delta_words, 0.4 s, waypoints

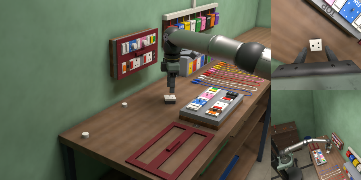R 149 474 1148, 0 100 0, 4 0 -100, 58. Base. Camera 546, 0 39 92, 100 1 0

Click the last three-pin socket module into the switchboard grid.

R left 2 down 41 tipaway 0 B500500500
